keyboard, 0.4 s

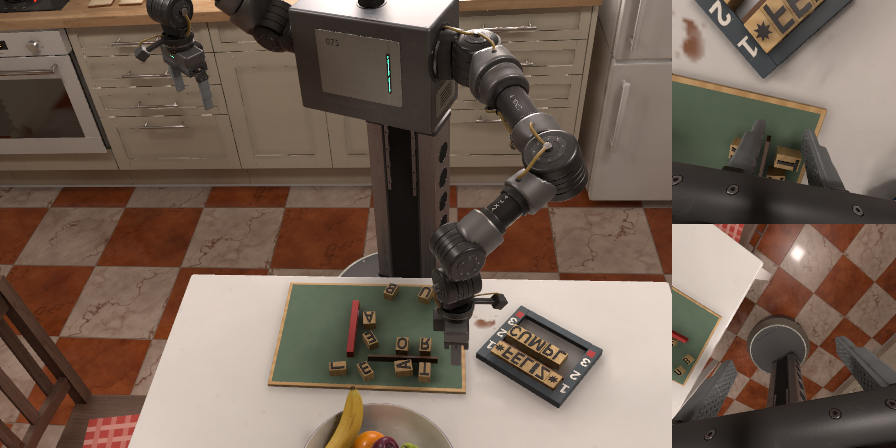R -407 807 1383, 0 100 0, -66 0 75, 110. L 129 1177 903, 0 100 0, -12 0 -99, 41. Camera 1999, -7 66 74, 99 10 0

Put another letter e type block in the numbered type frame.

L> a101 f4 q18
